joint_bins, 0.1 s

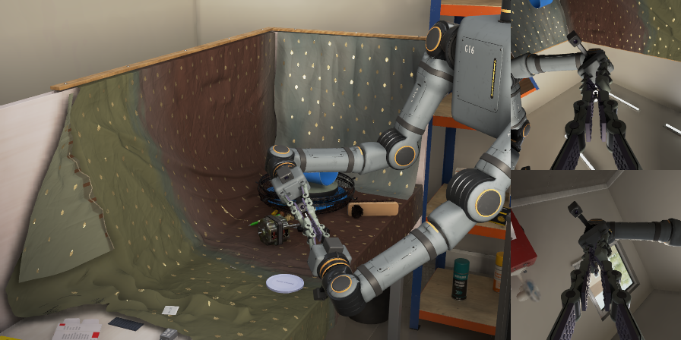R joints 15 9 79 83 -89 -56, 519 -55 281, 7 96 -26, -87 18 46, 13. L joints 34 0 28 101 -100 56, 522 -9 269, -6 -97 25, 99 -3 13, 6. Torso joints 851. Camera 1111 1415 906, -29 -90 -31, -95 31 -1

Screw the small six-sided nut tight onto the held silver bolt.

127 128 130 128 129 87 31 126 128 131 127 128 172 0 128
